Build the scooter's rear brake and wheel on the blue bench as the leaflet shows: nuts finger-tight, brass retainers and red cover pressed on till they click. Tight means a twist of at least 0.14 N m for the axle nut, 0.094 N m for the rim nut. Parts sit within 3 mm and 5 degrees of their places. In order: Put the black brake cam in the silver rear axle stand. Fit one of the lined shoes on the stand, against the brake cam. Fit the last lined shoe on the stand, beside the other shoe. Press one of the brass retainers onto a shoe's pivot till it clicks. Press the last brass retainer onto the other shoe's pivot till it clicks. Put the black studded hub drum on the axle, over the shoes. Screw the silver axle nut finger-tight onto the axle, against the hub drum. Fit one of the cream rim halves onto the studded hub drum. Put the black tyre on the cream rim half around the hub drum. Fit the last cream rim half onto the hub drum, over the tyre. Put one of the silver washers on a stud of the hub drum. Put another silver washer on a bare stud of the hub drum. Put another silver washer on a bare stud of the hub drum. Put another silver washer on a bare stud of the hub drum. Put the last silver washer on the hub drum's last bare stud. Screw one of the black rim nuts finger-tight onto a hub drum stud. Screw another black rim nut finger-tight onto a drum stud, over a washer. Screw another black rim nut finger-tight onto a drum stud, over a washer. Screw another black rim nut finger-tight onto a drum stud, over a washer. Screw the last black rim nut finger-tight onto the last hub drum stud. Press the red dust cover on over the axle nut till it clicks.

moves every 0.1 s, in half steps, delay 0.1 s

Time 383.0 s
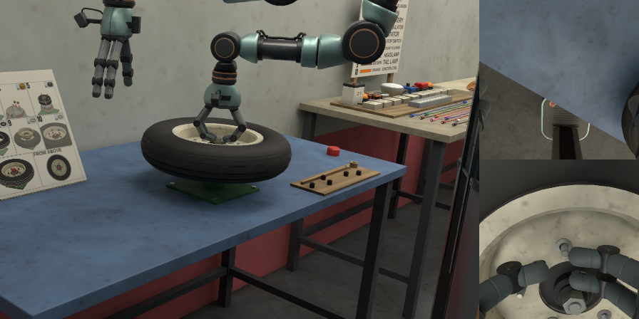C516 R500591634500600500402500517016t500483629i512516631m488516631e581525622 L445550556500600500515500599126t500575645i512426647m488426647e521491528

R589470573
R588478571500504498500
R588486573500506498500
R589492573
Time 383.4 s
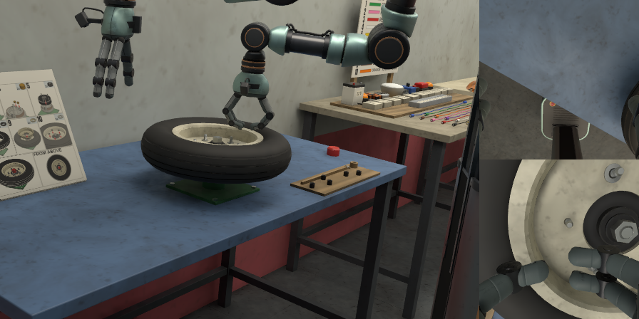C516 R518586649500600500402500521016t500483629i512516631m488516631e599524638 L446550556500600500515500599126t500575645i512426647m488426647e521491528

R588496571500504500500
R591498573500506500500
R589502573500506500500
R588514569500506500500
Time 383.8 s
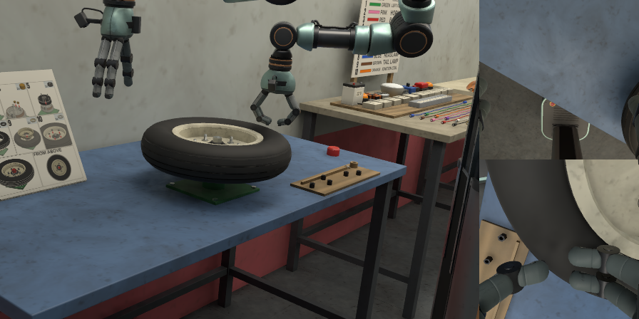C516 R536586664500600501403500525016t500483629i512516631m488516631e617512658 L446550556500600500515500599126t500575645i512426647m488426647e521491528

R586530566
R582542566500506500500
R580546566500506500500
R580546564500506500500
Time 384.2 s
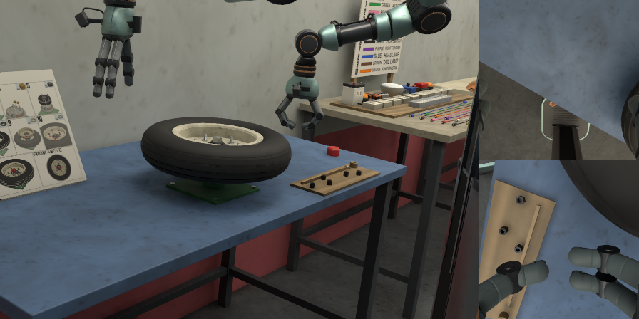C516 R553593678500600500404500529016t500483629i512516631m488516631e626500669 L446550556500600500515500599126t500575645i512426647m488426647e520491528

R582548564500504500500
R584548564500504500500
R584548566500504500500
R580546564502506500500
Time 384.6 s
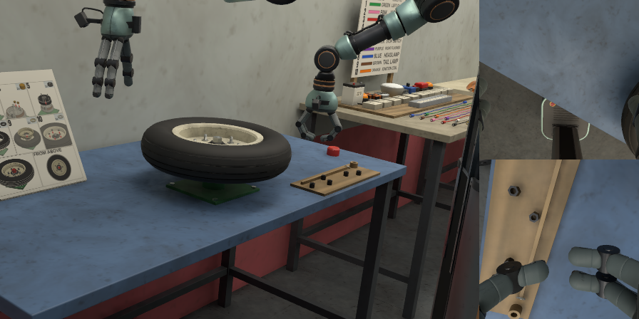C516 R570603692500600500405500532016t500483629i512516631m488516631e629495672 L446550556500600500515500599126t500575645i512426647m488426647e521491528

R580548564502506500500
R580548562
R577546560500504500500
R566538550
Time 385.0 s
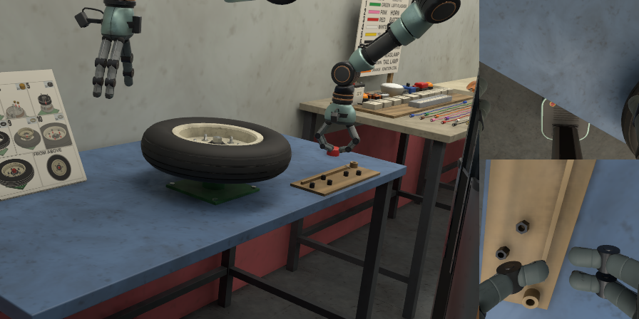C516 R587614706500600500406500535016t500483629i512516631m488516631e627498670 L446550556500600500515500599126t500575645i512426647m488426647e520491528

R551528539502504500500
R528514521
hold
hold
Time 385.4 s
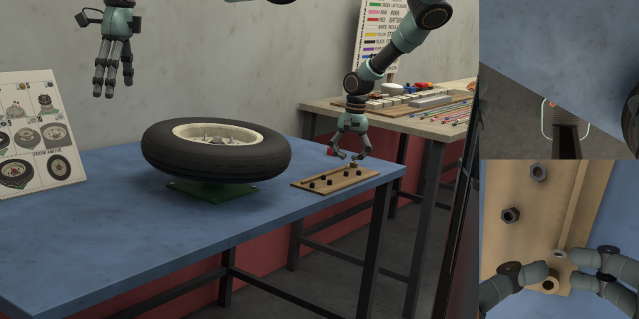C516 R595619713500600500407500537016t500483629i512516631m488516631e624501669 L446550556500600500515500599126t500575645i512426647m488426647e520491528

hold
hold
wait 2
R502496496
hold
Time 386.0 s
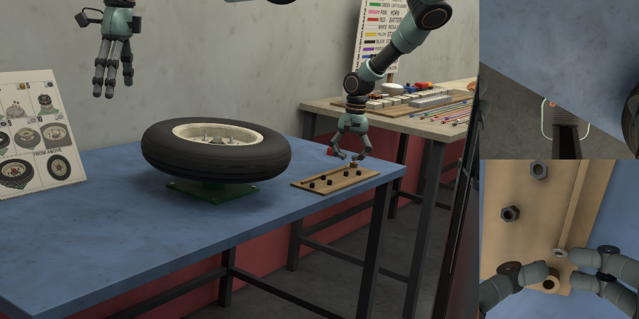C516 R595619713500600500407500537016t500483629i512516631m488516631e624501669 L446550556500600500515500599126t500575645i512426647m488426647e520491528

hold
hold
R500496498
R500494498
hold
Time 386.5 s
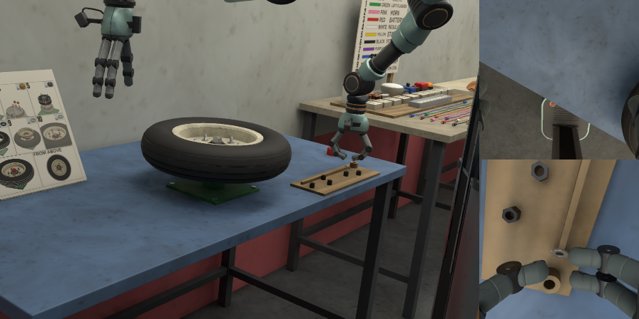C516 R595619713500600500407500537016t500483629i512516631m488516631e625500669 L446550556500600500515500599126t500575645i512426647m488426647e520491528

hold
hold
B498496503
B491486512
R502498500 B482473525
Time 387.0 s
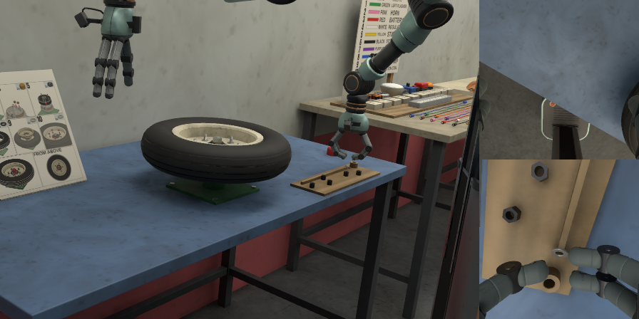C516 R595618713501600501407500537016t500483629i512516631m488516631e625500671 L446550556500600500515500599126t500575645i512426647m488426647e522491529

B474462535
B471457539
B471458538
B477466532
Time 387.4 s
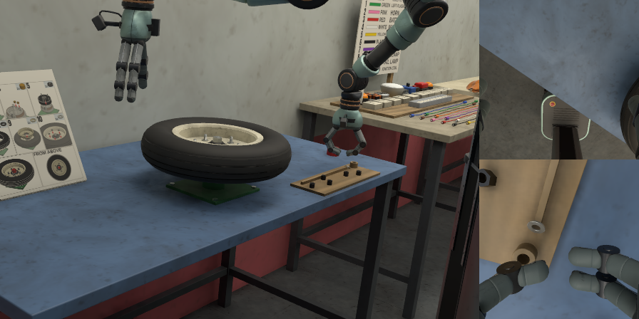C516 R592619726500600501404500527016t500483629i512516631m488516631e626500687 L460550554500600500505500600126t500575645i512426647m488426647e539492535

B485479520
hold
hold
hold
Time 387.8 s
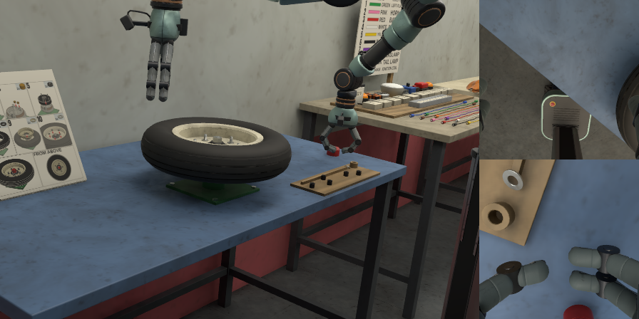C516 R590619732500600500403500522016t500483629i512516631m488516631e626500693 L467550554500600500500500600126t500575645i512426647m488426647e544491537

hold
hold
hold
hold
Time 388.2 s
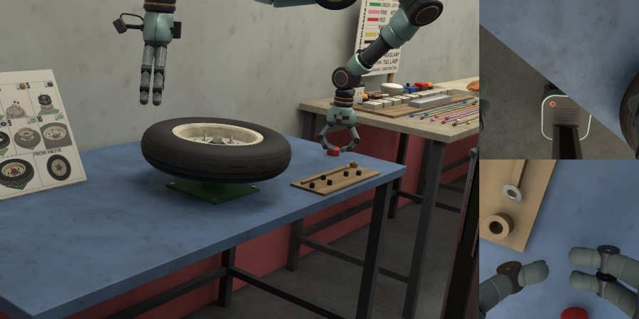C516 R589619731500600501403500523016t500483629i512516631m488516631e626500692 L466550553500600500500500600126t500575645i512426647m488426647e544491537

hold
hold
hold
R517498490500514500500
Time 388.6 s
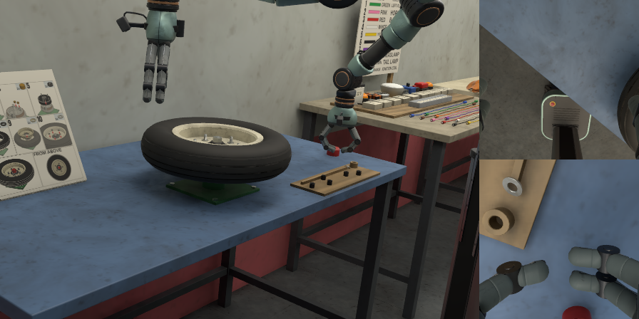C516 R589619731500600500403500523016t500483629i512516631m488516631e626500693 L466550553500600500500500600126t500575645i512426647m488426647e544491537

R534504485500528500500
R557508475500546500500
R563508468500556502500
R557506469500550502500
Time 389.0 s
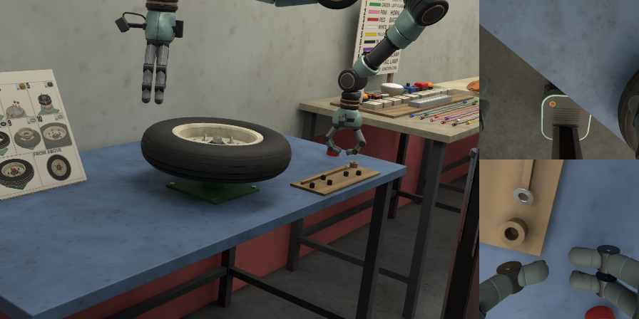C516 R597620728501600500411500545016t500483629i512516631m488516631e633498692 L466550554500600500500500600126t500575645i512426647m488426647e544491537

R540504476500536500500
R521502486500520500500
hold
hold
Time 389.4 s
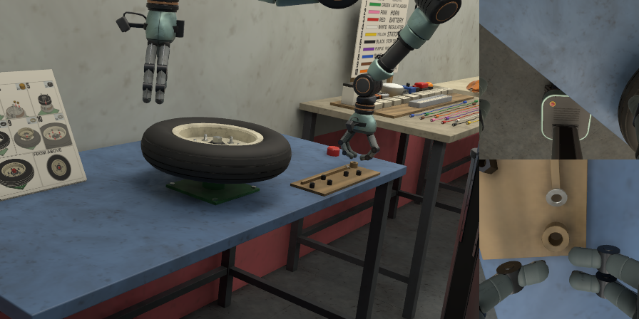C516 R604621724500600500423500564016t500483629i512516631m488516631e636497691 L466550553500600500500500600126t500575645i512426647m488426647e544491537

hold
R495492491500504500500
R486488481500510500500
R471490463500520500500
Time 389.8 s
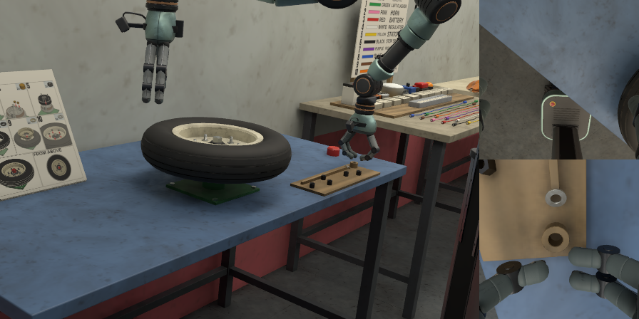C516 R603621723500600500425500566016t500483629i512516631m488516631e637496691 L466550553500600500500500600126t500575645i512426647m488426647e544491537

R462492452500526500500
R464494454500524500500
R475496467500518500500 L502498498
R488498483
